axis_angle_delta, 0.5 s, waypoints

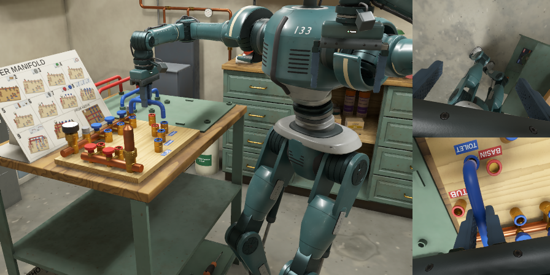R 358 -395 983, 0 0 -100, 87 49 0, 14. L 270 309 1186, 0 1 -100, 58 -82 0, 110. Base. Camera 968 781 1399, -55 -74 -39, -81 59 0

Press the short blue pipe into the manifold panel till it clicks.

right position: -0.2 0.1 -0.9; gripper: 0.7
left position: 0.0 0.0 0.0
base: 0.0 0.0 0.0
